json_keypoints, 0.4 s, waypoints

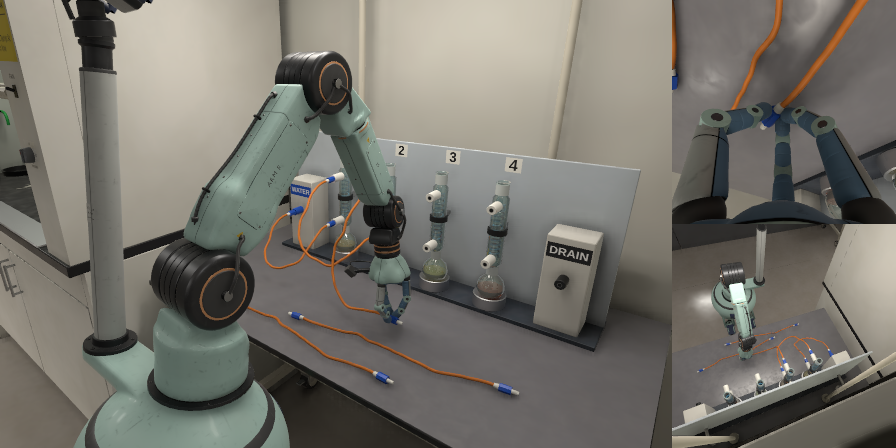R 419 -69 57, -1 -14 -99, 100 7 -2, 6, tips 0 -24 145, 5 1 146, -4 0 146. Base. Camera -368 -545 629, 72 59 -35, 63 -77 -1
{"arm": {"points": [420.3, -52.9, 175.8, 405.9, -70.3, 57.2, 432.1, -68.6, 56.7], "thumb": [0.0, -24.0, 144.6], "index": [5.0, 1.0, 146.1], "middle": [-4.2, 0.4, 146.3]}, "base": [0.0, 0.0, 0.000]}

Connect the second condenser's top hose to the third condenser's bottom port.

{"arm": {"points": [445.0, -41.6, 201.0, 416.0, -78.7, 85.9, 470.4, -43.9, 79.3], "thumb": [0.0, 8.8, 124.1], "index": [-35.1, -19.9, 98.9], "middle": [36.4, -21.4, 97.9]}, "base": [0.0, 0.1, 0.000]}
